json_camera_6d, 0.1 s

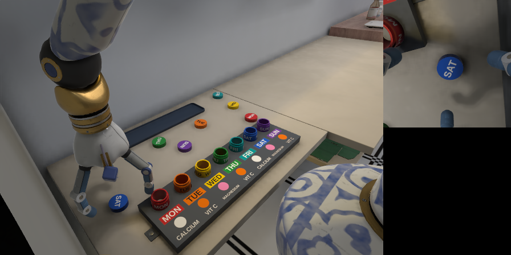R -147 118 457, 6 83 56, -100 2 7, 104, tips 0 -64 146, 50 29 146, -50 29 147. Base. Camera 395, -5 -83 -56
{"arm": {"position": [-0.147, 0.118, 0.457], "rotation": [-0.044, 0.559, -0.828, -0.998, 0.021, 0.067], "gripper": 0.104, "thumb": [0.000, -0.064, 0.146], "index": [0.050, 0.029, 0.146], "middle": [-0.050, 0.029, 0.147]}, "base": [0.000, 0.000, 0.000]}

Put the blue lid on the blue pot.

{"arm": {"position": [-0.151, 0.124, 0.461], "rotation": [-0.037, 0.558, -0.829, -0.998, 0.022, 0.060], "gripper": 0.085, "thumb": [0.000, -0.056, 0.146], "index": [0.039, 0.023, 0.146], "middle": [-0.040, 0.023, 0.147]}, "base": [0.000, 0.000, 0.000]}
